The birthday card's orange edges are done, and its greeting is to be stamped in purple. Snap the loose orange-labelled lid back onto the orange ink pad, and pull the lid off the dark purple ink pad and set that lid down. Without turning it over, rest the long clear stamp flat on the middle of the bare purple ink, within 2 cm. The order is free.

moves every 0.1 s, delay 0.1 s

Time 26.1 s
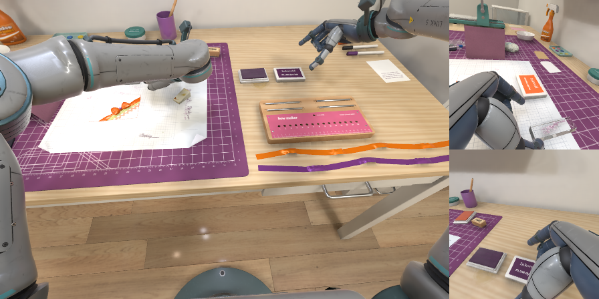C554 R560583390436577494491500600065t515490622i515604618m506536587r491531579l482532570e581528286 L456597388491569572599500512035t515490622i515415623m506464587r491469578l482468570e435540292

hold
hold
hold
L500503508497500500500t500495500i500505500
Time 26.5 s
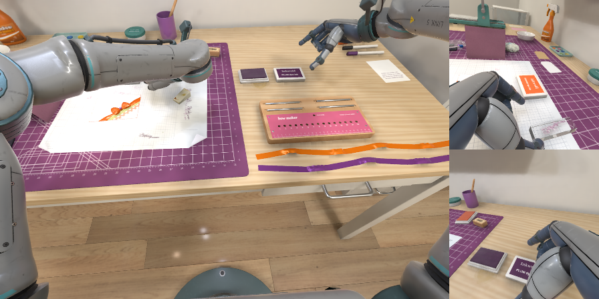C554 R560584390436577494490500600065t515490622i515604618m506536587r491531579l482532570e582529286 L456597388491569572599500512035t515490622i515415623m506464587r491469578l482468570e435540292

L500507516494500500500
L500511522492500499500i500505500
L500512524492501499500i500503500
L500512519494501500500
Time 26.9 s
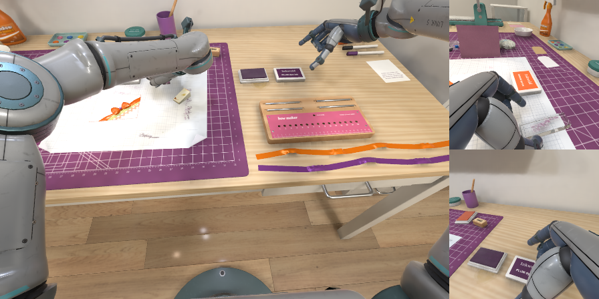C554 R560584390436577494490500600065t515490622i515604618m506536587r491531579l482532570e582529286 L456602396492577564599500512028t515485622i515421623m506464587r491469578l482468570e442547296

L499512512497501500500t500503500
L499512507t501495499i501509500m500500499r500500498l501500499
L499511504500500500500t500498500i500501500m500499500r500500499l500500501
L500507502t501492499i501508500m500500499r500500498l501500500
